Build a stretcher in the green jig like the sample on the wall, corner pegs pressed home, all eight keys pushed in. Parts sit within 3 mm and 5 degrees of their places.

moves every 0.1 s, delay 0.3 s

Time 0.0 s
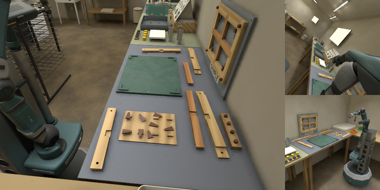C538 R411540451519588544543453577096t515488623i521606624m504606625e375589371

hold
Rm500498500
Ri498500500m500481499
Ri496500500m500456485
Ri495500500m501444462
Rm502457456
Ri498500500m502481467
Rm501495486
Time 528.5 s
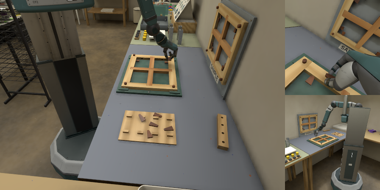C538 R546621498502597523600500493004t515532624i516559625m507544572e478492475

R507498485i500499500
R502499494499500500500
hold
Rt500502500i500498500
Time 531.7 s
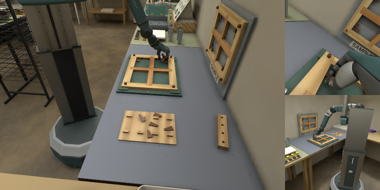C538 R535634521501598519600500491003t516533625i516559626m507544572e462507503

R500500502
R500499502
Rt499503499i500497499
hold
hold
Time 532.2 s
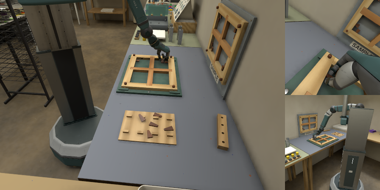C538 R535634522501598519600501492003t516533625i516558626m507544572e462507503

R500501500t500502500
hold
hold
R500500500
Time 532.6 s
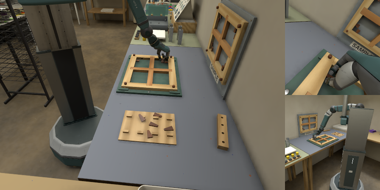C538 R535634522501598519600500492002t515533624i516558626m507544572e462507503

hold
hold
R500500499
R500500498
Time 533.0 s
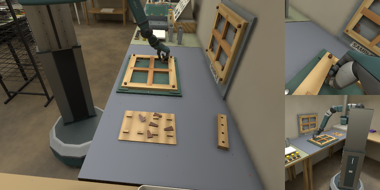C538 R535635522501598519600500492002t515533625i516558626m507544572e462507503

R499500498
R499500498
hold
hold
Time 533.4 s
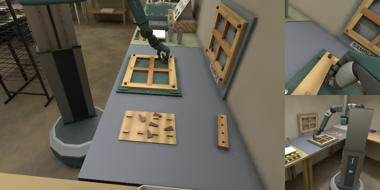C538 R535635521501598519600500492002t515533625i516558626m507544572e462507503

hold
R500500501
hold
R500500502
hold
R500500502
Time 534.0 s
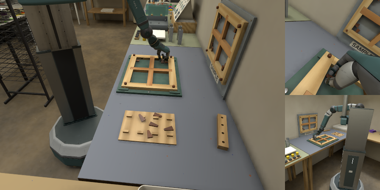C538 R535635521501598519600500491002t515533625i516558626m507544572e462507503

hold
R500500501
hold
hold
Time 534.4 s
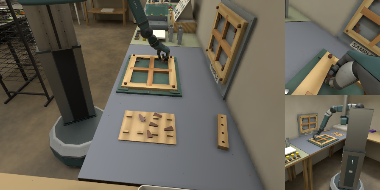C538 R535635522501598519600501492002t515533625i516558626m507544572e462507504

hold
Rt500501500i500499500
Rt499500500i500499500
Rt500498500i500502500
Rt500495500i499504500
Rt500492499i499509499
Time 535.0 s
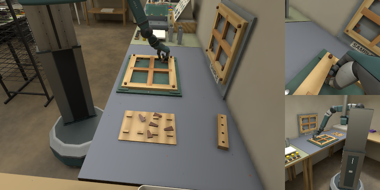C538 R535635522501598519600500492003t515533625i516558626m507544572e462507504

R500500500t501492499m500500501
Ri500505500
Rt501500500
R500495500m500500501
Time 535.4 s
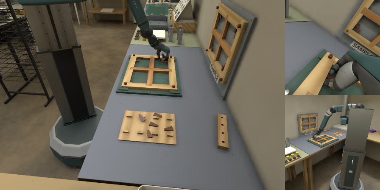C538 R535635522501598519600501492013t515527624i515565625m507544573e462508504

R500486500
R500482499502504502500t500502500
R500487497506511507500
R501493496510518511500
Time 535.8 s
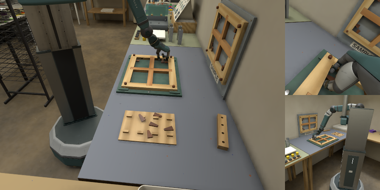C538 R536632522501598519600500492014t515526624i515567626m507544574e462505504

R502496496511522514500
R501498495511524515500
R500498495511525514500
R500498495510526514500
